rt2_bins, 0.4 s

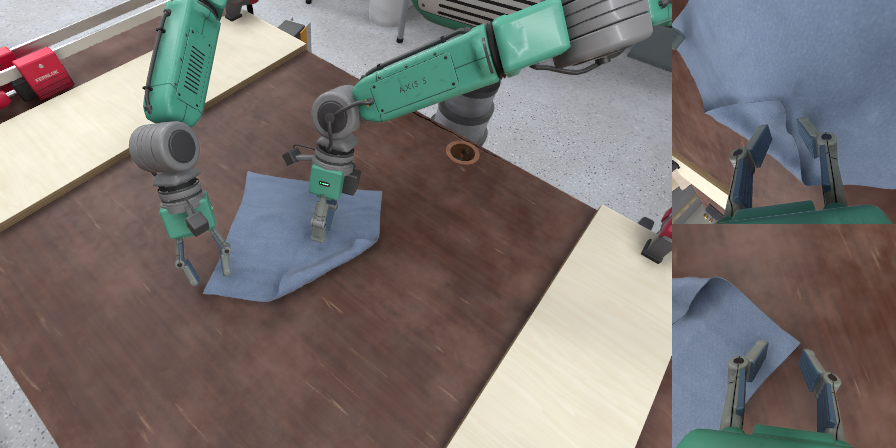R 748 -219 781, 35 42 -84, 76 -64 -1, 41. L 578 -98 784, 41 8 -91, -89 -17 -42, 34. Base. Camera 921 113 1386, -50 -27 -82, -50 87 2

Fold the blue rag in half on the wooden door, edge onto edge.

0 127 129 130 128 128 128 166 127 129 129 128 128 128 180 128 128 128
